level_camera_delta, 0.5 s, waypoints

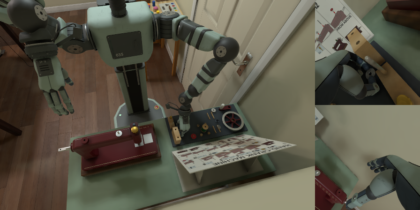R -247 370 262, 0 100 0, 24 0 -97, 81, tips 13 -10 103, 18 89 104, 3 90 105, -11 90 102. L 120 843 356, -17 98 -4, -22 0 98, 9, tips 15 -23 90, 15 -54 91, 6 -37 58, -8 -34 52. Base. Camera 849, 0 85 53, 100 0 0

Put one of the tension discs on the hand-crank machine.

R500500499500500500500 L500487500500500500491t500498498i501505498m500500496r500500497 B500500500
